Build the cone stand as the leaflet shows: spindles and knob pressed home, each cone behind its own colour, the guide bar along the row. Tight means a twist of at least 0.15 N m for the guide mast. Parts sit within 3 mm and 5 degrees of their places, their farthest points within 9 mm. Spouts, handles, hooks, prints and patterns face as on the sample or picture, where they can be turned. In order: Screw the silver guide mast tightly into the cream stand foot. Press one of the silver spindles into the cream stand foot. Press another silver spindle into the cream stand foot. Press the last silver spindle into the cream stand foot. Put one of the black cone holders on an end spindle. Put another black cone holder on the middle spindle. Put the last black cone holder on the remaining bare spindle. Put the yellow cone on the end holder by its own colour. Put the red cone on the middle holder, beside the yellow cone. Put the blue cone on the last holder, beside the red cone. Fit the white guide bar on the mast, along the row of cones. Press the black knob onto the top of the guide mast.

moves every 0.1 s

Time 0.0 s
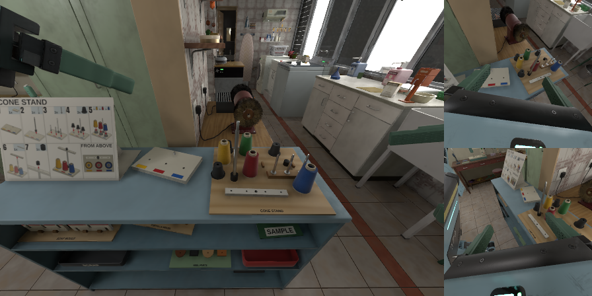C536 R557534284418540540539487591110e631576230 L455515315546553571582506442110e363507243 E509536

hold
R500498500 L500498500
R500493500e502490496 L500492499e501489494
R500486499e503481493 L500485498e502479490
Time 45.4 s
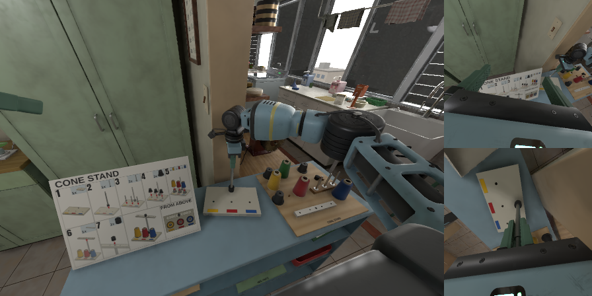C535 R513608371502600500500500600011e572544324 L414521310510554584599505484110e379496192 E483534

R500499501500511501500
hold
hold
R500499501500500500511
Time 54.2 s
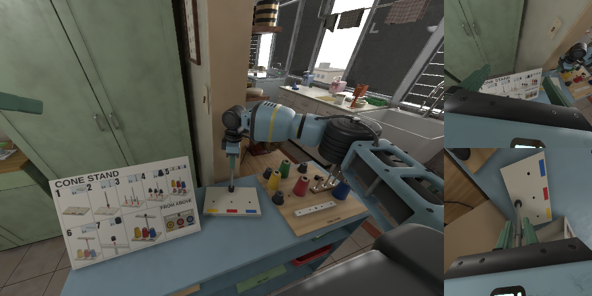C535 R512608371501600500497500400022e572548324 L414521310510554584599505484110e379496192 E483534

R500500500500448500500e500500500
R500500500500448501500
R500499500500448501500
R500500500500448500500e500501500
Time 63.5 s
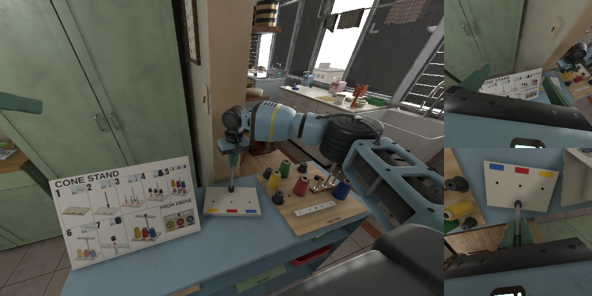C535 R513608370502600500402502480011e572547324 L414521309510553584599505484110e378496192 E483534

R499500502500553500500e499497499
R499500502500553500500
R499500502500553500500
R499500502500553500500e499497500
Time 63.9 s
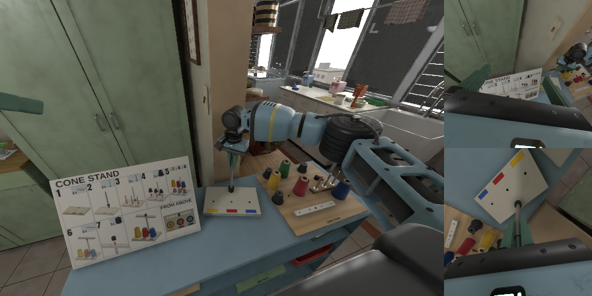C535 R512608371502600500417501556011e572546324 L414522310510554584599505484110e379496192 E483534

R500500502500553500500
R500500502500554500500
R500500502500554500500e500497499
R500500502500553500500
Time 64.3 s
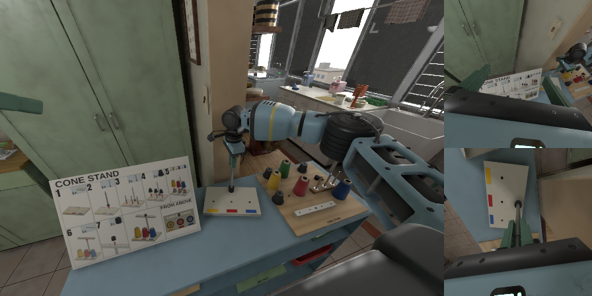C535 R512608371502600500482501598011e572545324 L414521310510553584599505484110e379496192 E483534

R500500501500541500500
R500500501500520500500
R501500501500506500500
hold
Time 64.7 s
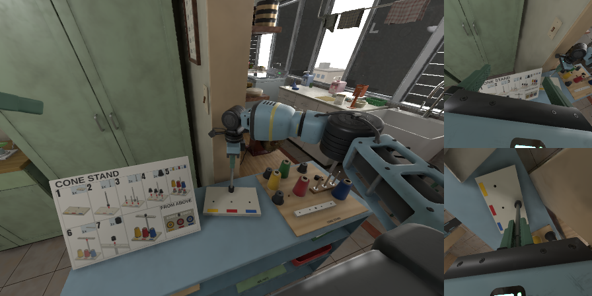C535 R512608371501600500508500600011e572545324 L414522310510554584599505484110e379496192 E483534

hold
R500500501500501500511
hold
hold
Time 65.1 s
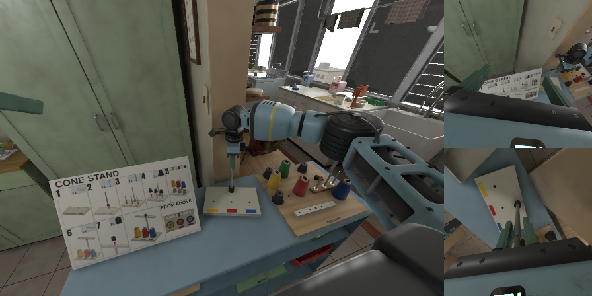C535 R512608371501600500509500600022e572545324 L414522310510554584599505484110e379496192 E483534

hold
R500500500500488500500
R500500500500467500500e500499500
R501500500500453500500
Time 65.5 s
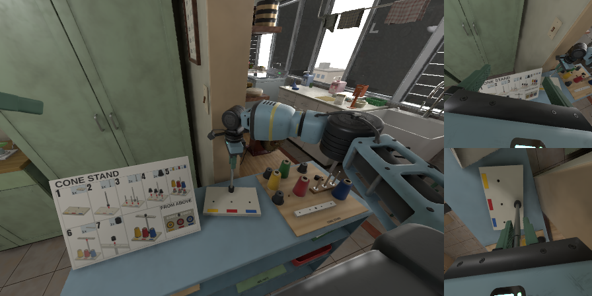C535 R512608371501600500477501597022e572545324 L414522310510554584599505484110e379496192 E483534

R500500500500449500500
R500500500500448500500e500501500
R500500500500448500500
R500499500500448500500
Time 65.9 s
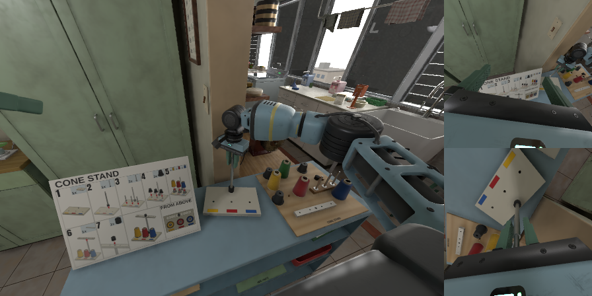C535 R512608371501600500415501552022e572545324 L414521310510553584599505484110e379496192 E483534

R500501499500448500500e501502500
R500501500500447500500
R500500500500447500500
R500500500500448500500e500500500
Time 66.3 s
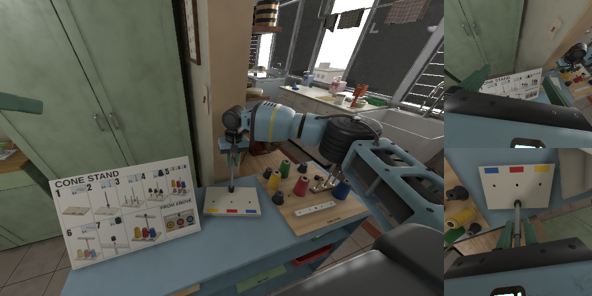C535 R512608371501600500403501475022e572547324 L414522310510554584599505484110e379496192 E483534

R500499500500448500500
R500499500500448500500
R500500500500448500500e500501500
R500500500500448500500
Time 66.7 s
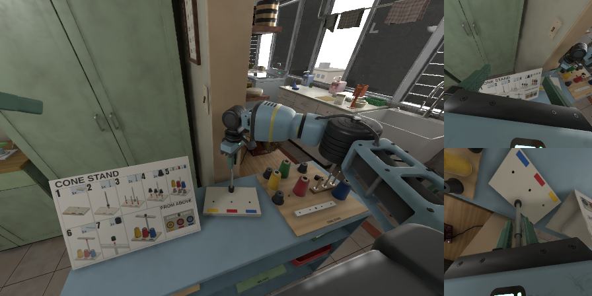C535 R513608371501600500449500414022e572547324 L414522310510554584599505484110e379496192 E483534

R500500500500448500500
R500501500500448500500e500501500
R500501500500448500500
R500500500500447500500
